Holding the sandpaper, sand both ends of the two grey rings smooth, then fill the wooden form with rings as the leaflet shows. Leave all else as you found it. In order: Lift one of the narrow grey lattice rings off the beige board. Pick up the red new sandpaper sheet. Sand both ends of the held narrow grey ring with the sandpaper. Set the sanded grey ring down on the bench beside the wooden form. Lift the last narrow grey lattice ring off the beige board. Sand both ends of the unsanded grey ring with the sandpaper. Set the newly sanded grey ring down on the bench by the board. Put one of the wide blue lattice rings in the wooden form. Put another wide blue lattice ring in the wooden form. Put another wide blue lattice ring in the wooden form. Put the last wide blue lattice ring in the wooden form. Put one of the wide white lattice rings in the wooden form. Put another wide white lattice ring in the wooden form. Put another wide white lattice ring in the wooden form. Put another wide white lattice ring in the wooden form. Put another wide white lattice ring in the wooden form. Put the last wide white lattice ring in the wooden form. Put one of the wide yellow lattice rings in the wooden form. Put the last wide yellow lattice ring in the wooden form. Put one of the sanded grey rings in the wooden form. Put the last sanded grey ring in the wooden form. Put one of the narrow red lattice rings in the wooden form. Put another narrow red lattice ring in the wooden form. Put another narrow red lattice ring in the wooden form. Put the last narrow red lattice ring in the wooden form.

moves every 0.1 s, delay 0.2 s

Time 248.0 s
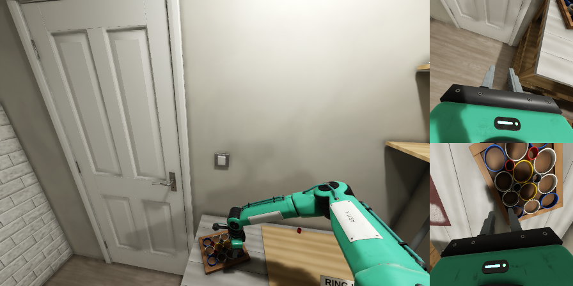C521 R530689374499600500485500599031e602583342 L416687295498573568600501501030e351612203

R549501483500481499500
R548500483499481500500
R549500482499481500500
R549500482500481500500
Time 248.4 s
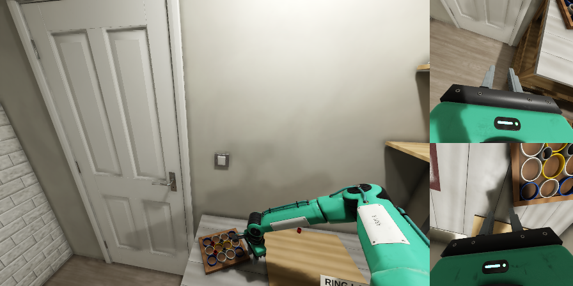C521 R548689368500600500461500592034e617579332 L416687295498573568600501501030e351612203

R549500483500481500500
R548501483500481500500
R548501482500481500500
R548500482500480500500
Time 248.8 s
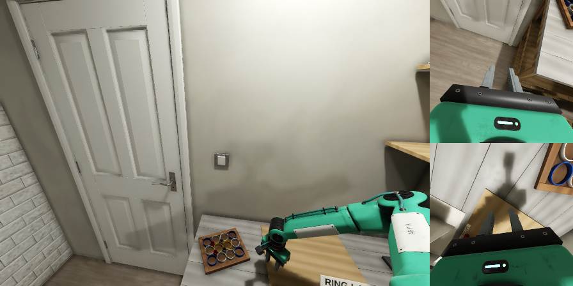C521 R571690360500600500434500575034e630576320 L416687295498573568600502501030e351612203

R549499483500480500500
R549500483500481500500
R548500482500481500500
R548501482500481499503
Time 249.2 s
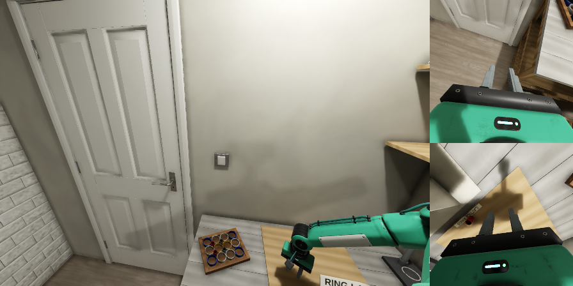C521 R591690353499600500416499554034e641572305 L416687296498573568600502501030e351612203

R544504484500482499500
R538509486500483500500
R525514491500489500500
R512515495
